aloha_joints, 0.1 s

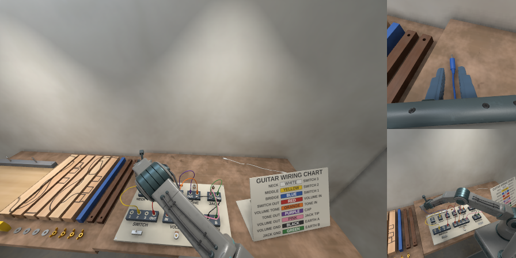R joints -56 66 -16 68 -73 8 -80, 652 544 60, 69 32 -64, 42 -91 0, 21. Torso joints 585. Base. Camera 13 155 769, 85 5 -53, 6 -100 0
[-0.974, 1.151, -0.282, 1.181, -1.271, 0.148, -1.398, 0.19, 0.585, 0.000, 0.000, 0.000]

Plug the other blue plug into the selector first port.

[-0.953, 1.162, -0.251, 1.156, -1.263, 0.165, -1.429, 0.19, 0.585, 0.000, 0.000, 0.000]
